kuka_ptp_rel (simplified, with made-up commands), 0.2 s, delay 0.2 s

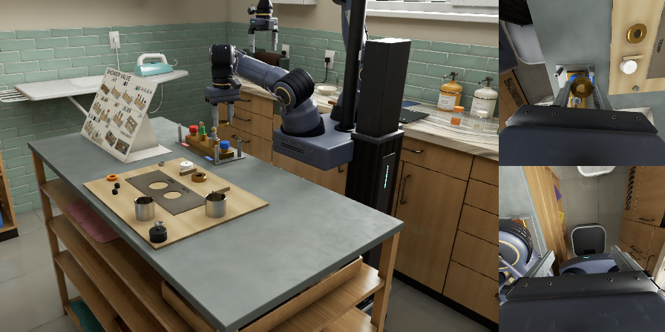R joints -50 31 0 74 -13 90 51, 371 70 346, 0 0 -100, 0 -100 0, 110. L joints 2 79 -134 129 67 101 31, 163 437 150, 0 0 -100, 19 98 0, 41. Torso joints 562. Base. Camera -947 1272 563, 70 -60 -38, -65 -76 1

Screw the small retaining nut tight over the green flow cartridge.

L: PTP_REL {A1 -4.80, A2 4.70, A3 0.00, A4 -5.66, A5 3.86, A6 3.51, A7 22.12}
L: GRIP(30.8)
